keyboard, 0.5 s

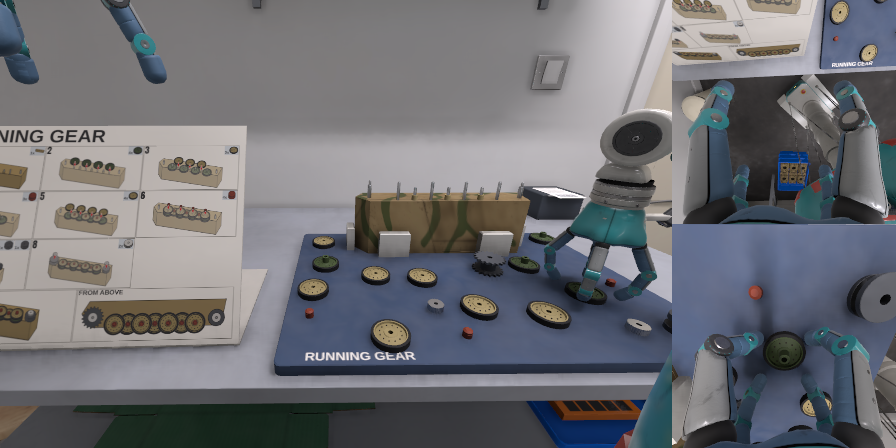R 387 237 368, 0 100 0, -70 0 -72, 62, tips 0 -38 123, 38 0 123, 0 38 123, -38 0 123. L -193 -36 190, 0 100 0, 73 0 68, 126, tips 0 73 123, 73 0 123, 0 -73 123, -73 0 123. Base. Head -43 21. Camera 1077, 0 36 93, 100 0 0

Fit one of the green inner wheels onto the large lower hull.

R> f7 w1
